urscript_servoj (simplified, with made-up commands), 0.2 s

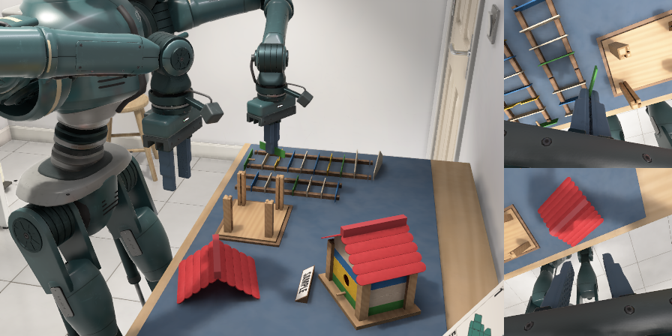R joints 126 54 -120 126 -73 79 -115, 357 -211 1079, 0 0 -100, 0 -100 0, 40. L joints 104 45 -115 121 -89 72 50, 379 170 980, 1 0 -100, -39 -92 -1, 1. Torso joints 456. Base. Camera 813 -945 1513, -36 82 -44, 92 39 -1
right: servoj([2.2063, 0.9433, -2.0924, 2.1999, -1.2693, 1.3782, -2.0108])
right: rq_move(163)
left: servoj([1.8233, 0.7903, -2.0141, 2.1123, -1.5597, 1.2591, 0.8796])
left: rq_move(253)
set_torso([0.456])
set_base([0.000, 0.000, 0.0000])

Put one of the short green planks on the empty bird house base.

right: servoj([2.2050, 0.9433, -2.0933, 2.2006, -1.2712, 1.3764, -2.0101])
left: servoj([1.8179, 0.7210, -2.0070, 2.1056, -1.5562, 1.2407, 1.0978])
left: rq_move(255)
set_torso([0.457])
set_base([0.000, 0.000, 0.0001])
